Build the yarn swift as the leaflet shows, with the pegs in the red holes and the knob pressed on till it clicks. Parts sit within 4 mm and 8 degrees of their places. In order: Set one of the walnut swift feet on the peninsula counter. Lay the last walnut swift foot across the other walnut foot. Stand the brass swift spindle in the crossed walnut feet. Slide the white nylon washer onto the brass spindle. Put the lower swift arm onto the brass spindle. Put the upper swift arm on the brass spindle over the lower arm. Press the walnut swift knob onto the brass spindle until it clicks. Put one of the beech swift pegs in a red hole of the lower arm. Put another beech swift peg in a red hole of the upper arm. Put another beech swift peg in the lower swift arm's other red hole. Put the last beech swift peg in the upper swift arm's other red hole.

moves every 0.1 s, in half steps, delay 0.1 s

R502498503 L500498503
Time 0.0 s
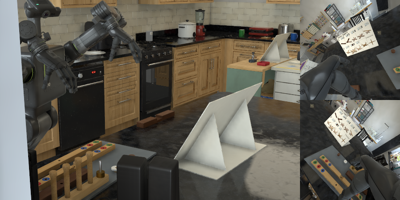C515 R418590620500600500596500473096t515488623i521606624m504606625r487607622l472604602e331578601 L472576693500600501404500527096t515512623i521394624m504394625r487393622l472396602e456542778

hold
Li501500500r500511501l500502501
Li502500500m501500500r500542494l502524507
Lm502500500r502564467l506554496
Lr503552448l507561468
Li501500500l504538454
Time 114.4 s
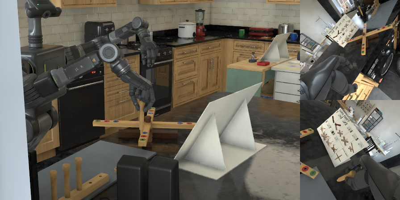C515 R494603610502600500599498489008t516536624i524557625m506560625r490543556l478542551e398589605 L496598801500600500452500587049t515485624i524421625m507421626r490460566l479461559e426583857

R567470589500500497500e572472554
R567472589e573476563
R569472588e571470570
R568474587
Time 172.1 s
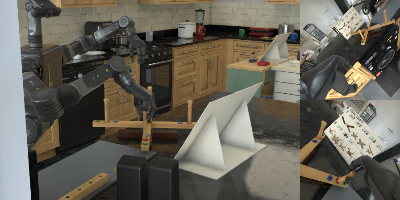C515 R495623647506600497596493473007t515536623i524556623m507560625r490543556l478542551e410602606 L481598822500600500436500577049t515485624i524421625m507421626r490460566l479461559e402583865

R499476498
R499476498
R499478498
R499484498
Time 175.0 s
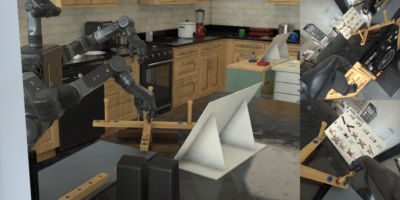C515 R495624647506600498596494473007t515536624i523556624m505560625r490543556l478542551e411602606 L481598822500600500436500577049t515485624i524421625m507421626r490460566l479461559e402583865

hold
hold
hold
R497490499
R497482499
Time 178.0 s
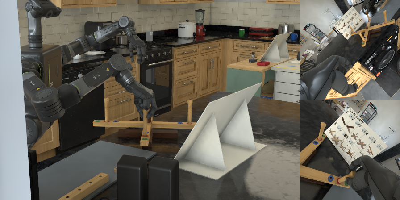C515 R495622647505600499596495473007t513535624i523554623m507560625r490543556l478542551e411602607 L481598822500600500436500577049t515485624i524421625m507421626r490460566l479461559e402583865

R500508500
R504502498500498500500
R504500498500496500500
hold
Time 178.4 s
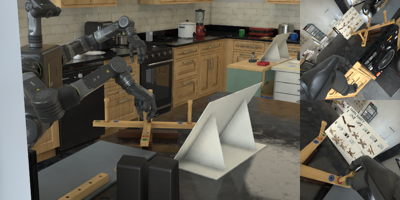C515 R495624647505600499596495473007t513535624i523554623m507560625r490543556l478542551e411603607 L481598822500600500436500577049t515485624i524421625m507421626r490460566l479461559e402583865

Rt501511496
hold
hold
Rt501509497m499491496
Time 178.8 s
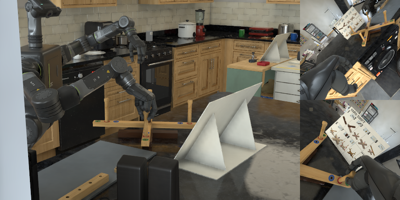C515 R496624647505600499596495474007t514535624i523554623m507560625r490543556l478542551e411603606 L481598822500600500436500577049t515485624i524421625m507421626r490460566l479461559e402583865

Rt500503499m500497499
Rt500499500i500501500m500501500
hold
Rt500498500i500502500m500502500
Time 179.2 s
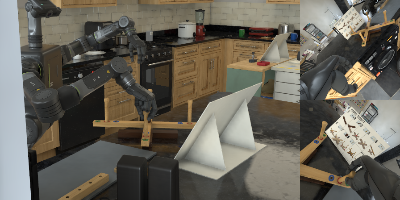C515 R496624647505600499596495474009t514534624i523554623m507561626r490543556l478542551e411603606 L481598822500600500436500577049t515485624i524421625m507421626r490460566l479461559e402583865

Rt500498500i500503500m500502500
Rt500494500i500506501m500506500r500500501l500500501
Rt500490501i501512502m500509500r500499502l501498503
Ri501511502r500498506l500499503
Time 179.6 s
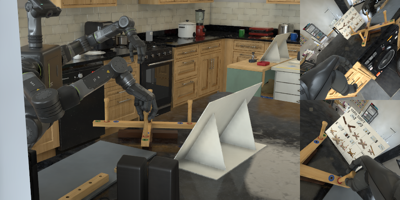C515 R496624647505600499596495474015t514531624i523558623m507564626r490543556l478542551e411603606 L481598822500600500436500577049t515485624i524421625m507421626r490460566l479461559e402583865

Rt501494500i500509501r500499504l501498505
Rt501498500
Rr500500502l500500503
Ri500501501r500500502l500500502
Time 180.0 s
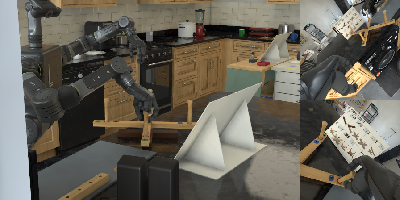C515 R496624647505600499596495474033t515523624i523570625m507571626r490541561l479540556e411603606 L481598822500600500436500577049t515485624i524421625m507421626r490460566l479461559e402583865

Rr500500502
Rr500500502
Rr500500502l501500501
hold
Rr500499501
R499488498r500499501
R499466498e507480501
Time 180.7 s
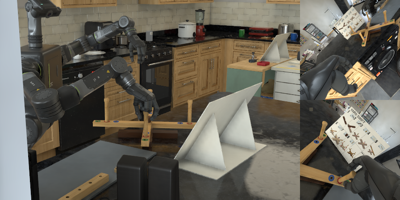C515 R496624647505600499596495474034t515522625i523571626m507572626r490541565l479540559e411603606 L481598822500600500436500577049t515485624i524421625m507421626r490460566l479461559e402583865

R493440499
R484418499
R463414502
R437426503
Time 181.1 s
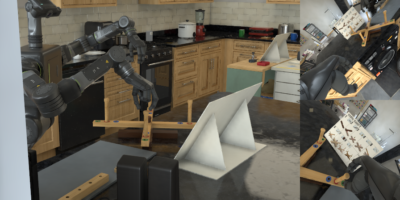C515 R494612647505600499596495474034t515522625i523571626m507572626r490540566l479540559e412598607 L481598822500600500436500577049t515485624i524421625m507421626r490460566l479461559e402583865

R415444503
R407452504
R409456503
R419462503
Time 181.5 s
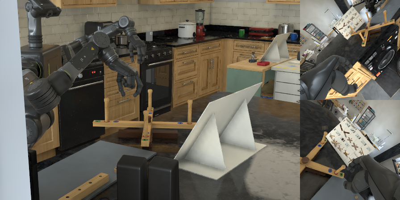C515 R477600648506600499596494474034t515522625i523571626m507572626r490540566l479540559e407593603 L481598822500600500436500577049t515485624i524421625m507421626r490460566l479461559e402583865

R435470502
R453478503
R472486502
R487494500
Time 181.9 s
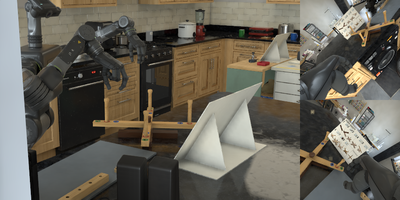C515 R465595649506600499596494474034t515522625i523571626m507572626r490540566l479540559e402590601 L481598822500600500436500577049t515485624i524421625m507421626r490460566l479461559e402583865

hold
hold
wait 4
R502500499
hold
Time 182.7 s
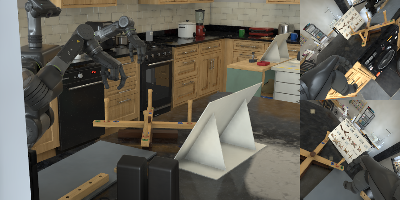C515 R464594649505600499596495474034t515522625i523571626m507572626r490540566l479540559e401590600 L481598822500600500436500577049t515485624i524421625m507421626r490460566l479461559e402583865

hold
hold
hold
hold
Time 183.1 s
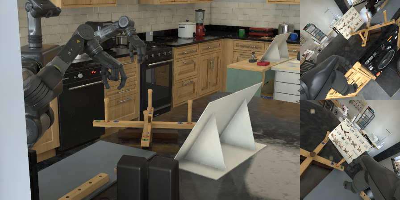C515 R464595649505600499596495474034t515522625i523571626m507572626r490540566l479540559e401590600 L481598822500600500436500577049t515485624i524421625m507421626r490460566l479461559e402583865

hold
hold
hold
hold
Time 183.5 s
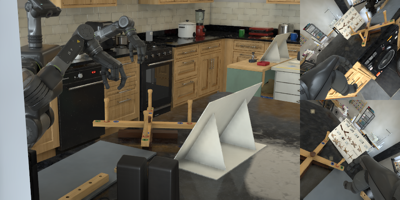C515 R464594649505600499596495474034t515522625i523571626m507572626r490540566l479540559e401590600 L481598822500600500436500577049t515485624i524421625m507421626r490460566l479461559e402583865

done
